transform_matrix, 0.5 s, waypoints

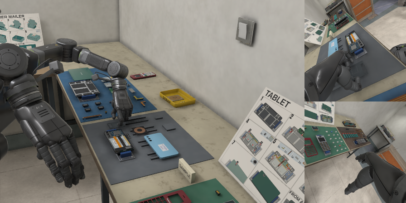R 431 -324 254, 0 0 -100, 88 -48 0, 96, tips 15 -12 123, 21 106 124, 4 106 125, -13 107 122, -28 104 102. L 406 301 13, -14 -7 -99, -50 86 1, 32, tips 15 -14 108, 15 -79 109, 6 -44 74, -10 -40 66, -22 -39 60. Base. Camera 675 -837 647, -10 90 -42, 99 11 2
right matrix: 0.482 0.876 -0.004 0.431 0.876 -0.482 0.002 -0.324 -0.001 -0.004 -1.000 0.254; gripper: 0.096; thumb: 0.015 -0.012 0.123; index: 0.021 0.106 0.124; middle: 0.004 0.106 0.125; ring: -0.013 0.107 0.122; little: -0.028 0.104 0.102
left matrix: -0.852 -0.504 -0.144 0.406 -0.499 0.864 -0.070 0.301 0.160 0.012 -0.987 0.013; gripper: 0.032; thumb: 0.015 -0.014 0.108; index: 0.015 -0.079 0.109; middle: 0.006 -0.044 0.074; ring: -0.010 -0.040 0.066; little: -0.022 -0.039 0.060
base: 0.000 0.000 0.000

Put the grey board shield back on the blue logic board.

right matrix: 0.482 0.876 -0.005 0.430 0.876 -0.482 0.002 -0.324 0.000 -0.005 -1.000 0.254
left matrix: -0.851 -0.505 -0.145 0.405 -0.500 0.863 -0.068 0.299 0.160 0.015 -0.987 -0.004; thumb: 0.016 -0.014 0.109; index: 0.016 -0.080 0.109; ring: -0.010 -0.041 0.066; little: -0.021 -0.039 0.059
